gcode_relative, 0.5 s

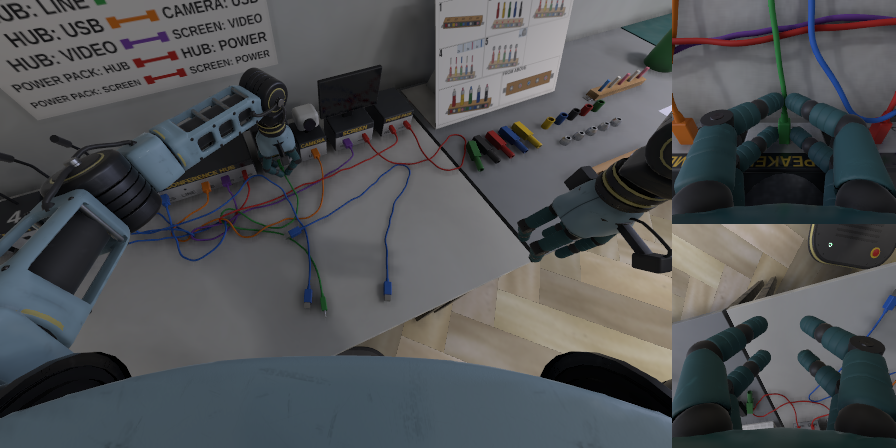R 302 -336 184, -1 0 -100, -15 99 0, 27, tips 18 -22 131, 19 22 131, -19 21 131, -19 -21 131. L 594 139 40, 6 3 -100, -38 93 0, 0, tips 18 9 129, 19 -8 129, -19 -12 130, -19 13 130. Base. Head 0 60. Camera 117 -3 570, 50 0 -87, 0 -100 0

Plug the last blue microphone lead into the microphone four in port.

T1 G91 G1 X30.2 Y102.7 Z-20.4 A-0.1 B0.1 C27.2 S27.3
T2 G91 G1 X-13.2 Y-5.3 Z40.1 A-1.5 B3.3 C0.0 S27.1
T2 M100 (thumb) 0.0 3.2 0.3
T2 M100 (index) 0.0 -2.7 0.5
T2 M100 (middle) 0.0 -3.4 0.2
T2 M100 (ring) 0.0 3.0 0.5
M100 (base) 0.4 0.1 0.0
